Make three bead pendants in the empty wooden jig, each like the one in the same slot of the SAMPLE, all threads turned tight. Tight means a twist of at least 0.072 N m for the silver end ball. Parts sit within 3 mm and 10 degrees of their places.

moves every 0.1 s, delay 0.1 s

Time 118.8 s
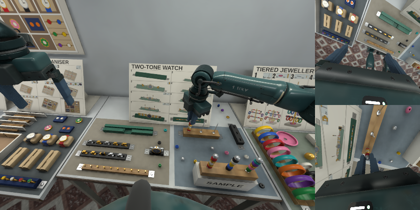C540 R535602343500600501540501408014e601549304 L424556314500600500599500512110e375523262

R500500500500517500500
R500500500500534500500
R500500500500540500500
R500500500500538500500
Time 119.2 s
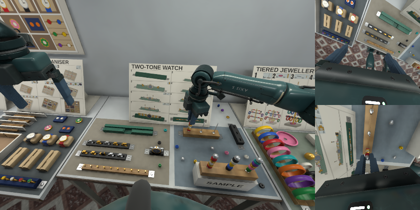C540 R535602343500600501509501400014e601550304 L424556314500600500599500512110e375523262

R500500500500524500500
hold
hold
hold
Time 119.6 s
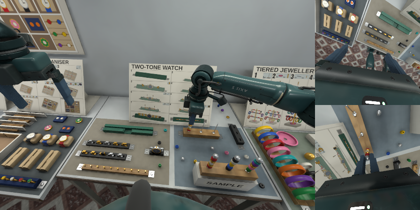C540 R535602343500600501481501402014e601550304 L424556314500600500599500512110e375523262

R500500500500500500510
R500500500500500500509
hold
hold
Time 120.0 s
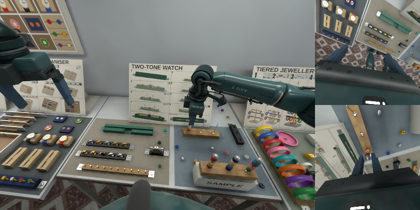C540 R535602343500600501481501402023e601550304 L424556314500600500599500512110e375523262

R500500500500488500500
R500500500500467500500e501494500
R500500500500452500500
R500499500500447500500
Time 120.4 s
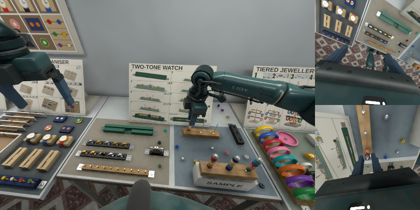C540 R535602343500600501523501403023e601549304 L424556314500600500599500512110e375523262

R500500500500447500500
R500500500500447500500
R500500500500446500500
R500500500500446500500
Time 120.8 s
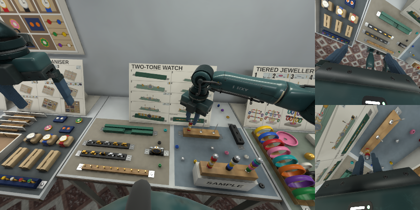C540 R535602343500600501586501449023e601549304 L424556314500600500599500512110e375523262

R500500500500447500500
R500500500500447500500
R500500500500446500500e499496501
R500500500500446500500
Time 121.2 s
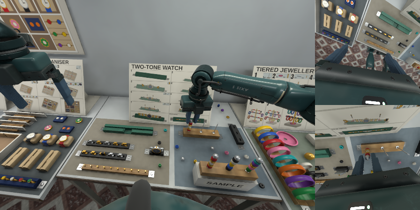C540 R535602343500600501596500527023e601548304 L424556314500600500599500512110e375524262

R500500500500447500500
R500500500500447500500
R500500500500447500500
R500500500500446500500
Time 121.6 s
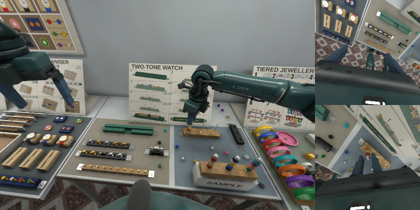C540 R535602343499600501547499588023e601547304 L424556314500600500599500512110e375523262

R500500500500458500500
R500500500500480500500
hold
hold
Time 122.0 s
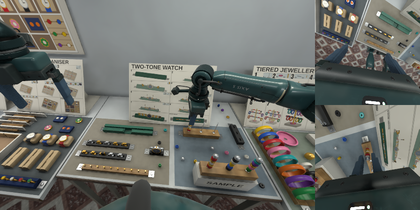C540 R535602343499600501511499599023e601547304 L424556314500600500599500512110e375523262

R500500500500500500477
hold
hold
hold
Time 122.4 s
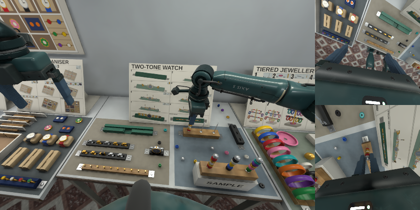C540 R535602343499600501511499599014e601547304 L424556314500600500599500512110e375523262

R500500500500512500500
R500500500500532500500e500498500
R500500500500545500500
R500500500500549500500
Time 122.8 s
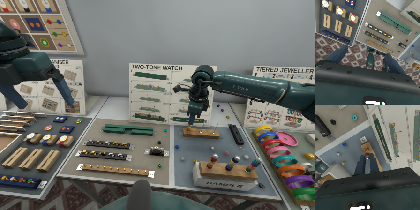C540 R535602343499600501549499587014e601547304 L424556314500600500599500512110e375523262

R500500500500549500500
R500500500500550500500
R500500500500550500500e500500500
R500500500500550500500
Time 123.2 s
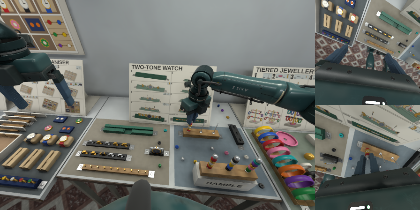C540 R535603343500600501595500531014e601548304 L424557314500600500599500512110e375524262

R500500500500550500500
R500500500500550500500
R500500500500550500500
R500500500500550500500e502499499
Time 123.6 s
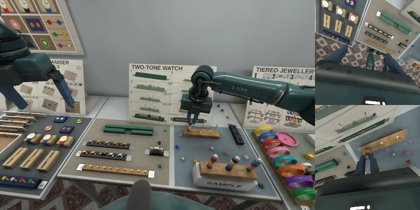C540 R535603343500600501591501458014e601549304 L424557314500600500599500512110e375524262

R500500500500550500500
R500500500500550500500
R500500500500539500500
R500500500500519500500
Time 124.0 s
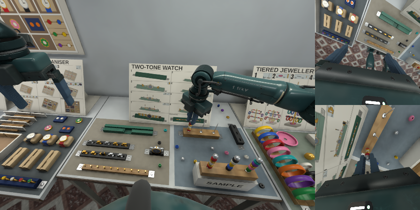C540 R535602343499600501544501410014e601549304 L424556314500600500599500512110e375523262

hold
hold
hold
R500500500500500500510
R500500500500500500509
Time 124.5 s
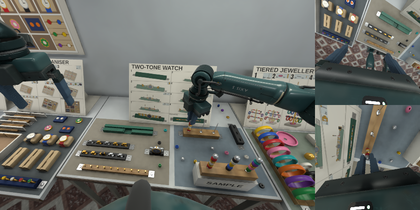C540 R535602343499600501540501408015e601549304 L424556314500600500599500512110e375523262

hold
hold
R500500500500497500500
R500500500500479500500
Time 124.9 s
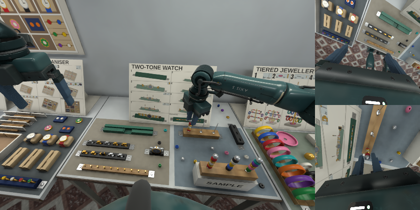C540 R535602343499600501541501409023e601549304 L424556314500600500599500512110e375524262

R500500500500461500500
R500500500500452500500
R500500500500450500500e501495500
R500500500500450500500
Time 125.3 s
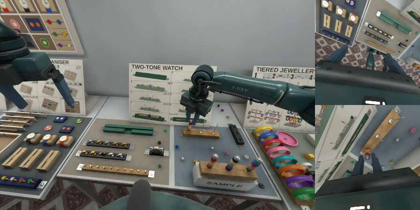C540 R535602343499600501584501446023e601548304 L424556314500600500599500512110e375524262

R500500500500451500500
R500500500500451500500
R500500500500450500500
R500500500500450500500
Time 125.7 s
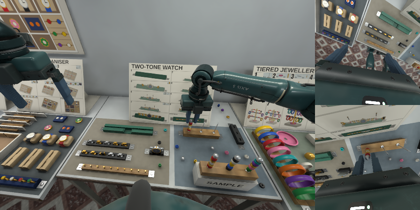C540 R535602343499600501598500517023e601548304 L424556314500600500599500512110e375523262

R500500500500451500500
R500500500500451500500
R500500500500450500500e502496499
R500500500500450500500
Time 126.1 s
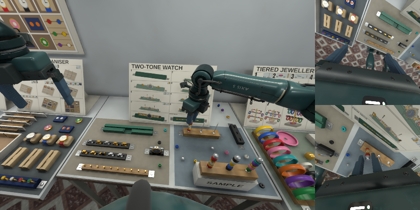C540 R535602343499600501560500580023e601547304 L424556314500600500599500512110e375523262

R500500500500454500500
R500500500500471500500
hold
hold
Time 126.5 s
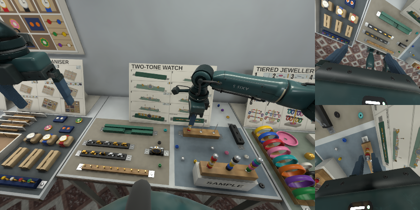C540 R535602343499600501511499599023e601547304 L424556314500600500599500512110e375523262

R500500500500500500477
hold
hold
hold
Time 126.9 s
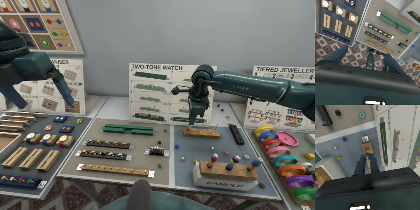C540 R535602343499600501510499599014e601547304 L424556314500600500599500512110e375523262

R500500500500504500500
R500500500500521500500
R500500500500539500500
R500500500500548500500
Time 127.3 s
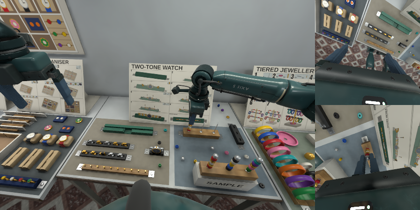C540 R535602343499600501531499595014e601547304 L424556314500600500599500512110e375523262

R500500500500550500500
R500500500500550500500e500499500
R500500500500550500500
R500500500500550500500
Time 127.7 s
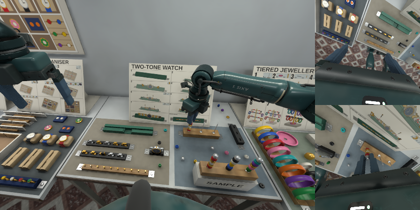C540 R535602343500600501587500549015e601548304 L424556314500600500599500512110e375523262

R500500500500550500500
R500500500500550500500
R500500500500550500500
R500500500500550500500e500500500
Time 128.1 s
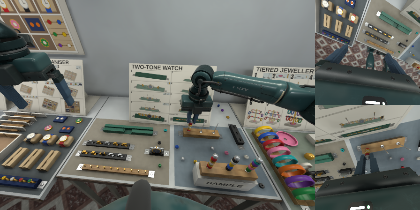C540 R535602343499600501597501476015e601549304 L424556314500600500599500512110e375524262

R500500500500550500500
R500500500500550500500
R500500500500546500500
R500500500500529500500
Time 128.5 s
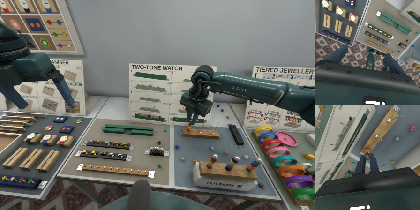C540 R535603343499600501556501417015e601550304 L424557314500600500599500512110e375524262

R500500500500511500500
hold
hold
R500500500500500500510
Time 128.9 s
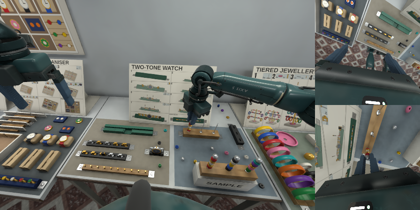C540 R535602343499600501540501408014e601550304 L424557314500600500599500512110e375524262

R500500500500500500509
hold
hold
R500500500500496500500
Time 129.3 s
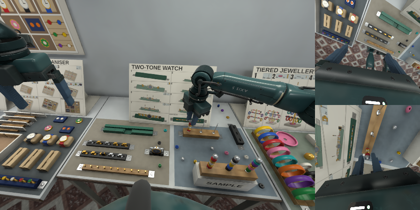C540 R535603343499600501540501408023e601550304 L424557314500600500599500512110e375524262

R500500500500479500500
R500500500500461500500e501495500
R500500500500452500500
R500500500500451500500
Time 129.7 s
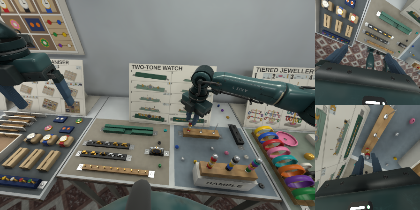C540 R535602343499600501573501431023e601549304 L424557314500600500599500512110e375524262

R500500500500451500500
R500500500500450500500
R500500500500450500500
R500500500500451500500
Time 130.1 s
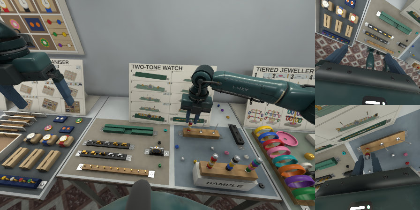C540 R535602343499600501600501499023e601548304 L424556314500600500599500512110e375523262

R500500500500451500500
R500500500500450500500
R500500500500450500500e501494500
R500500500500450500500
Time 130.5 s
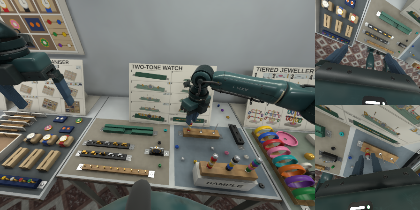C540 R535602343500600501574500567023e601547304 L424556314500600500599500512110e375524262

R500500500500451500500
R500500500500454500500
R500500500500471500500
R500500500500490500500
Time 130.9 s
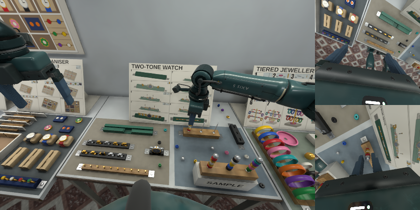C540 R535602343500600501514499599023e601546304 L424556314500600500599500512110e375523262

hold
R501500500500500500477
hold
R500500500
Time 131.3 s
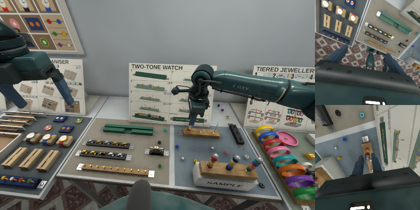C540 R535602343500600501510499599016e601546304 L424556314500600500599500512110e375523262

hold
R500500500500504500500
R500500500500521500500
R500500500500539500500
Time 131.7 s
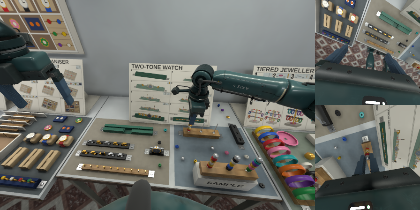C540 R535602343500600501517499599014e601547304 L424556314500600500599500512110e375523262

R500500500500548500500
R500500500500550500500
R500500500500550500500
R500500500500550500500
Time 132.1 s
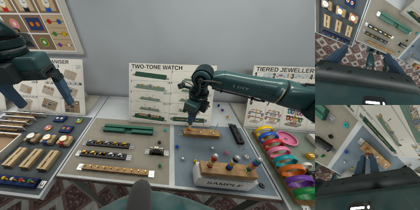C540 R535602343500600501577500564014e601548304 L424556314500600500599500512110e375523262

R500500500500550500500e500499500
R500500500501550500500
R500500500501550500500
R500500500500550500500
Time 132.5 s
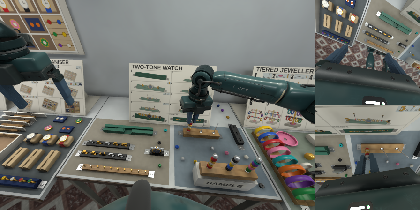C540 R535602343500600501600501495014e601548304 L424556314500600500599500512110e375523262

R500500500500550500500
R500500500500550500500e500500500
R500500500500550500500
R500500500500546500500
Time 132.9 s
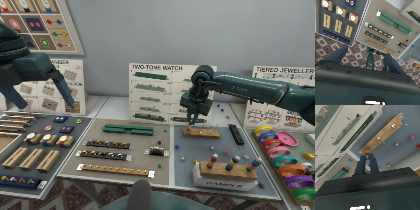C540 R535602343500600501570501428014e601549304 L424556314500600500599500512110e375523262

R500500500500529500500
R500500500500511500500
hold
hold
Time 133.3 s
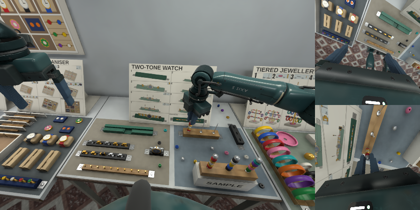C540 R535602343500600501540501408014e601550304 L424556314500600500599500512110e375524262

R500500500500500500510
R500500500500500500509
hold
hold
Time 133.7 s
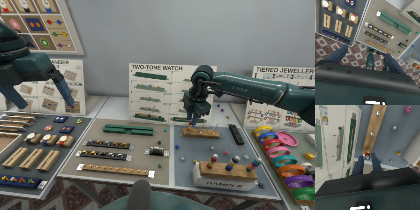C540 R535602343500600501540501408023e601550304 L424556314500600500599500512110e375524262

R500500500500497500500
R500500500500479500500
R500500500500460500500
R500500500500452500500
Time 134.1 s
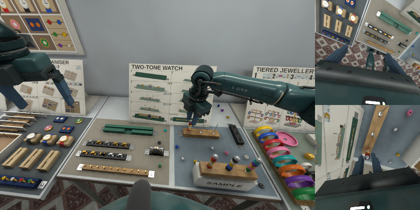C540 R535602343500600501559501419023e601549304 L424556314500600500599500512110e375524262

R500500500500451500500e501494500
R500500500500451500500
R500500500500451500500
R500500500500450500500
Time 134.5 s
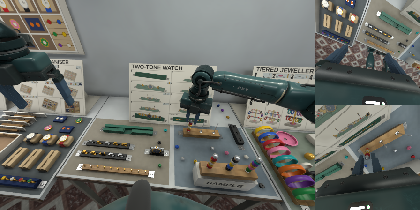C540 R535602343499600501598501480023e601548304 L424556314500600500599500512110e375523262

R500500500500450500500
R500500500500450500500
R500500500500451500500
R500500500500451500500
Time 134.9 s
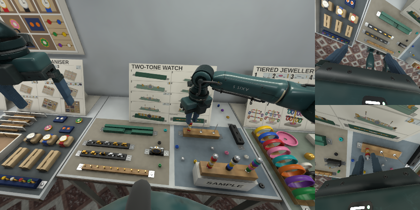C540 R535602343499600501585500553023e601548304 L424556314500600500599500512110e375523262

R500500500500450499500
R500500500500450499500
R500500500500454500500e499496501
R500500500500471500500
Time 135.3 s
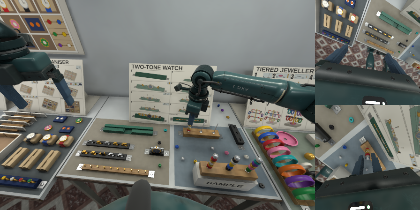C540 R535602343500600501527499596023e601547304 L424556314500600500599500512110e375524262

hold
R500500500
R500500500500500500477
hold
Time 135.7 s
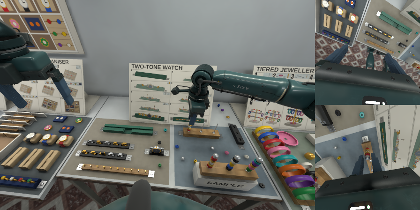C540 R535602343500600501510499599023e601546304 L424556314500600500599500512110e375523262

hold
hold
R500500500500504500500
R500500500500521500500
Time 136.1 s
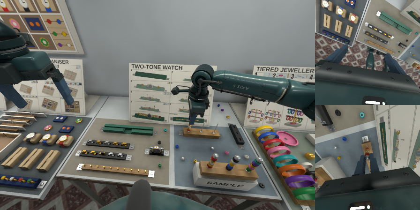C540 R535602343500600501511499599014e601546304 L424556314500600500599500512110e375523262

R500500500500539501500
R500500500500548501500
R500500500500550500500
R500500500500550500500
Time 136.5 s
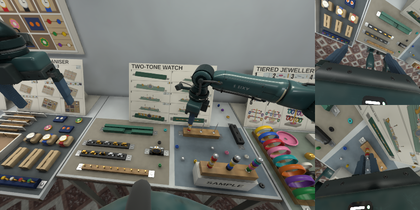C540 R535602343499600501563500577014e601547304 L424556314500600500599500512110e375523262

R500500500500550500500
R500500500500550500500e500498500
R500500500500550500500
R500500500500550500500
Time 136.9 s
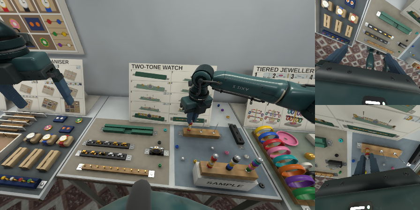C540 R535602343499600501599500513014e601547304 L424556314500600500599500512110e375523262

R500500500500550500500
R500500501500550500500
R500500500500550500500
R500500500500550500500
